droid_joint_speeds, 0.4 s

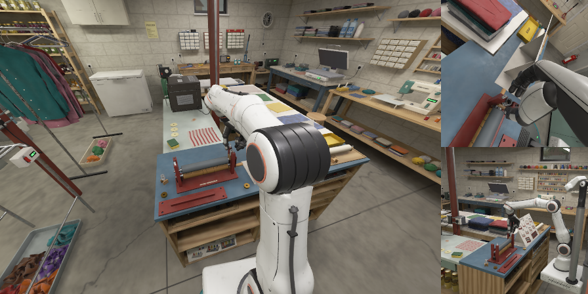R joints -7 14 88 -56 94 66, 625 -20 191, -3 17 -99, 15 -97 -17, 38, tips 21 37 176, 34 96 178, 9 96 177, -14 57 94, -31 55 84. Torso joints 457. Base. Camera 27 143 676, 77 -13 -62, -16 -99 0

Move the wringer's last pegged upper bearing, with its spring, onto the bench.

[-0.01, 0.07, 0.19, 0.08, -0.28, 0.24, 0.72, 0.000, 0.000, 0.000, 0.000, 0.000, 0.000, 0.000, 0.000, 0.000, 0.000, 0.000, 0.000, 0.000, 0.000, 0.000, 0.000, 0.000, 0.000, 0.000]
